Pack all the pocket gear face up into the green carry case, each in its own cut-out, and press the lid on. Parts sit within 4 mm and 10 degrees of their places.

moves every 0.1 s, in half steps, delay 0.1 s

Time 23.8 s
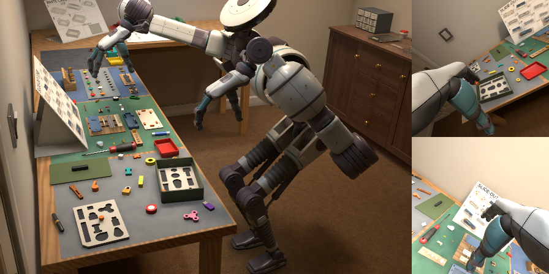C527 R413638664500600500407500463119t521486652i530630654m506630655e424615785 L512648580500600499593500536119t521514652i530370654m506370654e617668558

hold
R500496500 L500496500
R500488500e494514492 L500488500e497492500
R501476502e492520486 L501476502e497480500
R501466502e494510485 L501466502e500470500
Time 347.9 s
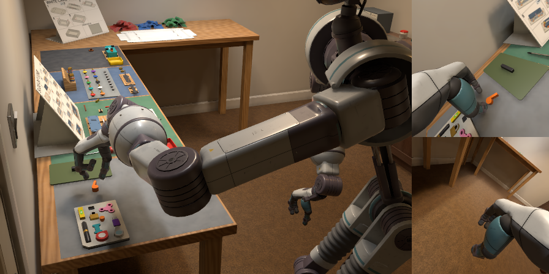C527 R605789639500600500459500591060t521518653i530598655m506598654e625651690 L413688559500600500600500501015t522467653i523417655m508446593e485627453

hold
L498518507
L495538514500498500500
L495552511
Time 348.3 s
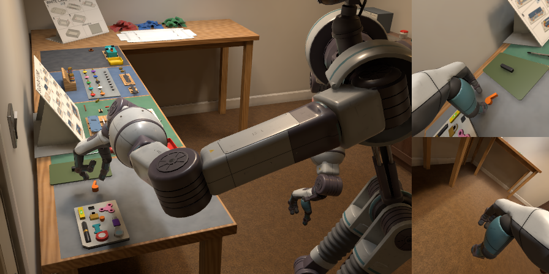C527 R606789639500600500459500591060t521518653i530598655m506598654e625651690 L413692560501600500600499502015t522467653i523417655m508446593e485629455

L498546504
L500536500
L502524499e503506500
L499510498
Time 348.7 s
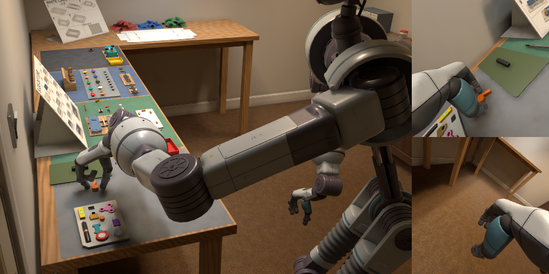C527 R605789639500600500459500591060t521518653i530598655m506598654e625651690 L412699561500600500600500502015t522467653i523417655m508446593e486632456

L500508500
L500510500
hold
Li499499500
hold
L500508500
L500504500
L500500500t500499500i500500501
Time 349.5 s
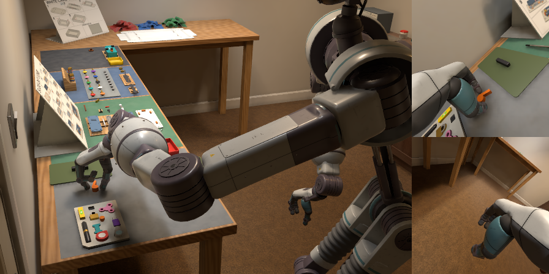C527 R606789639500600500459500591060t521518653i530598655m506598654e625652690 L412699561500600500600500502015t521467653i523417654m508446593e486632456

Lt500496500i500504500
hold
Lt500496500i501506500
L502500499t500496500i501505500
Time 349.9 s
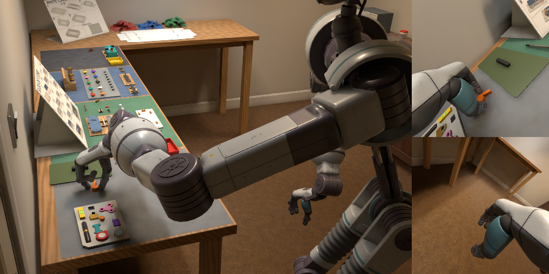C527 R605789639500600500459500591060t521518653i530598655m506598654e625651690 L412699561500600500600500502010t522463653i523420655m508446593e486632456

Li501505500
Lt500496500i501506500
Lt500499499i500503499m500500499
Lt500495499i500506498m500500497
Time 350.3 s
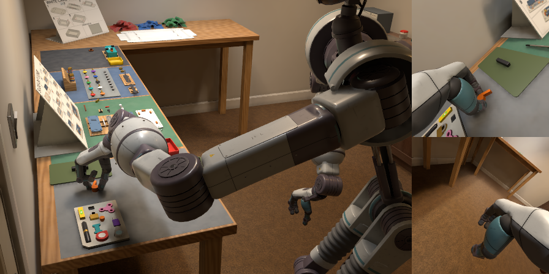C527 R605789639500600500459500591060t521518653i530598655m506598654e625651690 L412699560500600500600500502006t521462653i524424656m508446593e486632456

Lt501491498i501509497m501501496
Lt501491498m500500496
Lt501490497i501509497m500500496
Lm500500496
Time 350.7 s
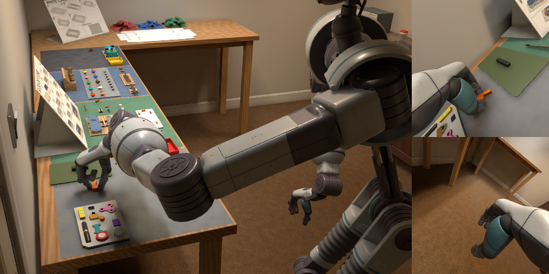C527 R605789639500600500459500591060t521518653i530598655m506598654e625651690 L412699560500600500600500502005t521461653i524424655m508446588e486632456

Lm500500496
Lt501491498m500500496
hold
Lm500500496
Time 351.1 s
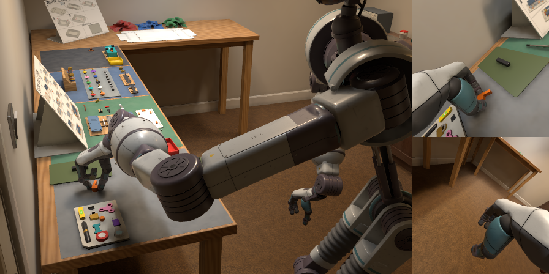C527 R605789639500600500459500591060t521518653i530598655m506598654e625651690 L412699560500600500600500502005t521461653i524425655m509446583e486632456

L500498500
L500482500
L500462500m500499498
L498444501e491472494
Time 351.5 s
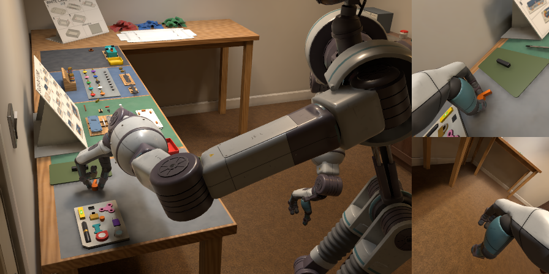C527 R605789639500600500459500591060t521518653i530598655m506598654e625651690 L412695560500600500600500502005t521461653i524425655m509446580e486630455

L500440500e491468494
L500448500e492474496
L500466500e496484498
L500486500
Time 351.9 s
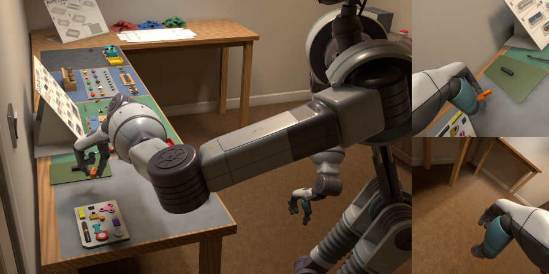C527 R606789639500600500459500591060t521518653i530598655m506598654e625651690 L412685560500600500600500502005t521461653i524425655m509445579e484625454

L498490501
hold
hold
hold
Le496484498
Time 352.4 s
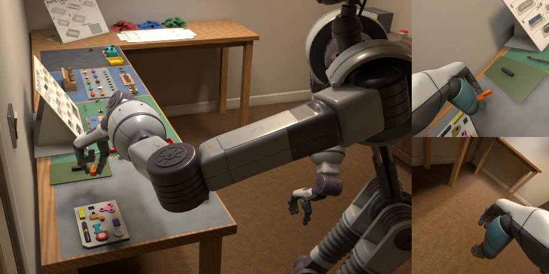C527 R605789639500600500459500591060t521518653i530598655m506598654e625651690 L412684561500600500600500502005t521461653i524425655m509445579e484625455

Le488458497
L499498498e483438497
Le484432499
Le485428503
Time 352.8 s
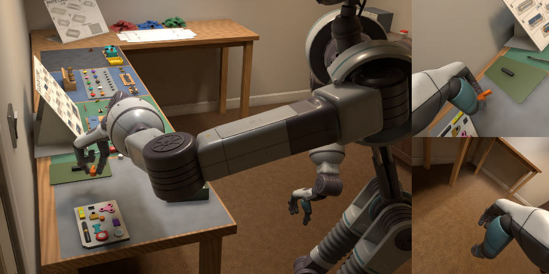C527 R605789639500600500459500591060t521518653i530598655m506598654e625651690 L412684561500600500600500502005t521461653i524425655m509445579e481614454

L499498498e488428507
Le487430509
Le489430513
L500500500500500500500e490430517
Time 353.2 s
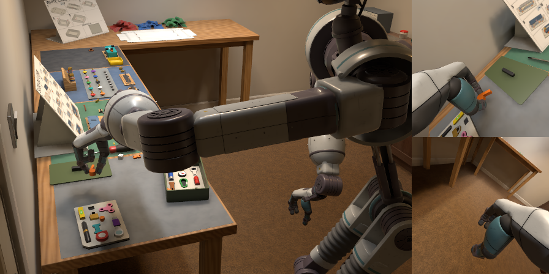C527 R606789639500600500459500591060t521518653i530598655m506598654e625652690 L412685560500600500600500502005t521461653i524425655m509445579e479600456

L497494500e493426520
Le494430522
L499498498e496432525
Le498430528
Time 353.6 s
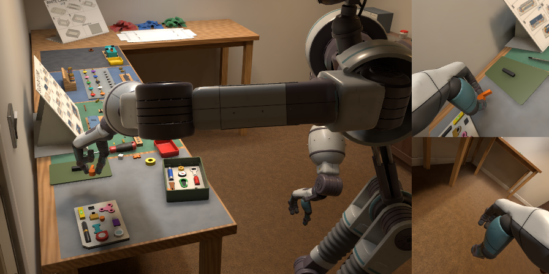C527 R606789639500600500459500591060t521518653i530598655m506598654e625652690 L412684561500600500600500502005t521461653i524425655m509445579e477585461

L497496500500498500500e499450523
Le500480510
hold
hold
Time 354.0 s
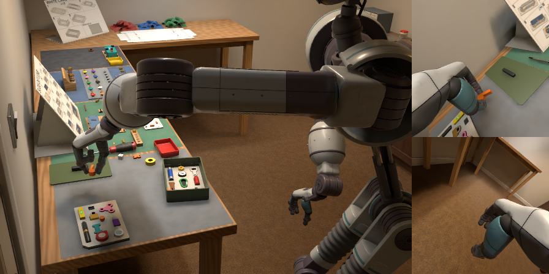C527 R606789639500600500459500591060t521518653i530598655m506598654e625651690 L412684561500600500600500503005t521461653i524425655m509445579e477579464

hold
L504500499
L523500498500498500500
L546500499500496500500e503492488
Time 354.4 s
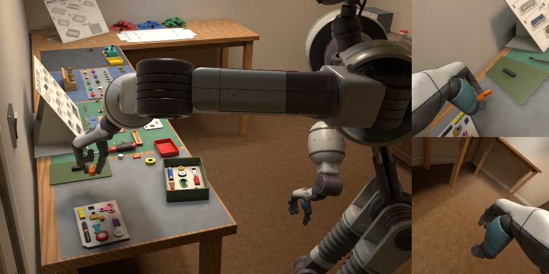C527 R605789639500600500459500591060t521518653i530598655m506598654e625651690 L414684560500600500600500503005t521461653i524425655m509445579e477579463

L574502496500494500500e504488485
L595500495500492500500e504488485
L614502493500490500500e504490485
L621500493500488500500e503492490
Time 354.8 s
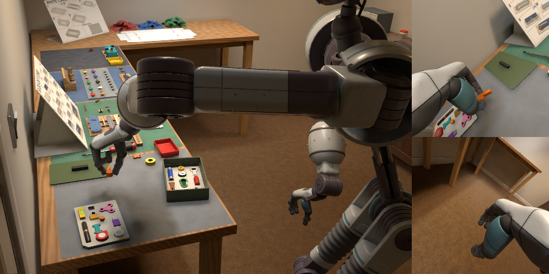C527 R606789639500600500459500591060t521518653i530598655m506598654e625652690 L432684559499600501600501509005t521461653i524425655m509445579e478577460

L623502492499488498500e502496496
L625504491499488498500e500500503
L626502492499488498500e497502510
L626504492498490497500e496508518
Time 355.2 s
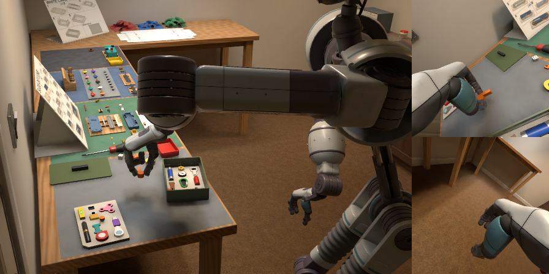C527 R605789639500600500459500591060t521518653i530598655m506598654e625651690 L455684557499600501599501516005t521461653i524425655m509445579e479576459

L624502494498490497500e495510524
L624504494499492498500e494512529
L614506493e494516532
L598504495499502498500e494512529
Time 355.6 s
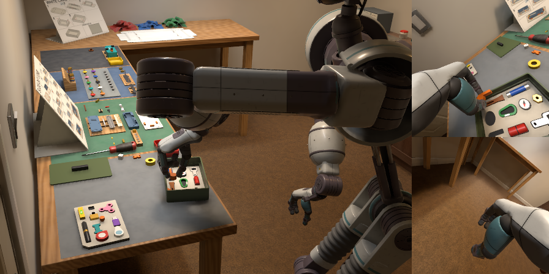C527 R605789639500600500459500591060t521518653i530598655m506598654e625651690 L483684556499600501598501522005t521461653i524425655m509445579e477579464

L562504497498508497500e497508512
L529504499498512497500e500500503
L504504499499510498500t502490497i501509498m500499499
L500504500499506498500
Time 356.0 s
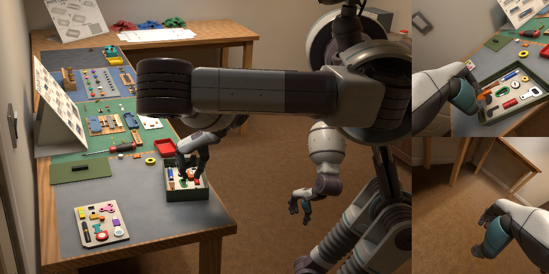C527 R606789639500600500459500591060t521518653i530598655m506598654e625652690 L491685555500600500599500516005t521460653i524424655m509444579e477580466

hold
hold
hold
L504518492
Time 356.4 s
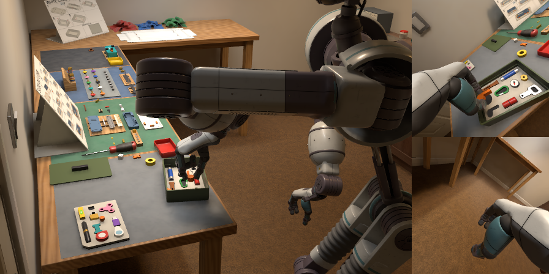C527 R605789639500600500459500591060t521518653i530598655m506598654e625652690 L491685555500600500599500515005t522460653i524424655m509444578e477579466

L507536485500498500500
L505550486e498536501
L501548494e499532508
L502538499e499524508
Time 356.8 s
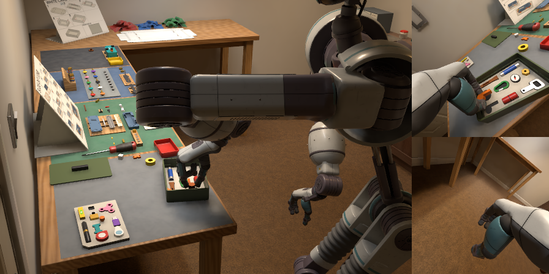C527 R605789639500600500459500591060t521518653i530598655m506598654e625651690 L492693553500600500599500516005t522460653i524424655m509444578e477586466

L501524502e499518506
L500512500e500508503
hold
L499504498
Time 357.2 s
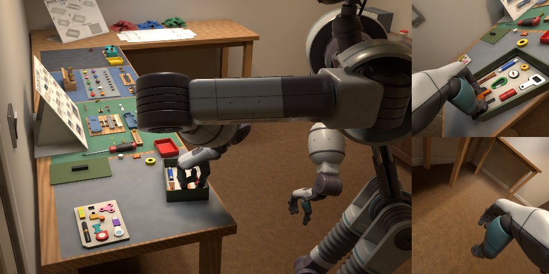C527 R606789639500600500459500591060t521518653i530598655m506598654e625651690 L492697553500600500599500516005t522460653i524424655m509444578e476588467

hold
hold
L500502500
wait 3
L500500500t501494499i501507498
Lt500498500i500503500
Lt500501500i500499500
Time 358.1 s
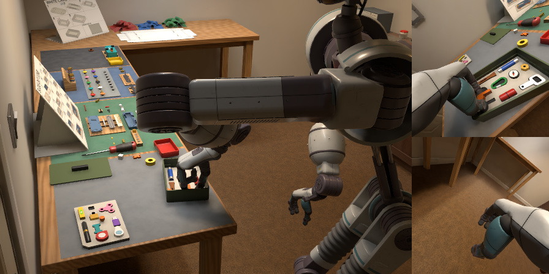C527 R606789639500600500459500591060t521518653i530598655m506598654e625651690 L492697553500600500599500516007t522461653i523423656m509444578e476588466

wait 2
Lt500501500i500499500
Lt500503500i499497500
hold
Li499497500m500500502
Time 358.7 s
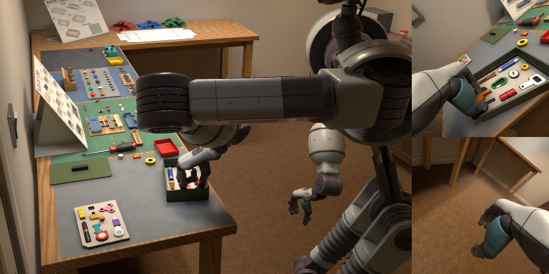C527 R605789639500600500459500591060t521518653i530598655m506598654e625651690 L492697553500600500599500516011t522464653i523420655m509444578e476588466

Lm500504505
Li500500499m500500507
Lm500501510
hold
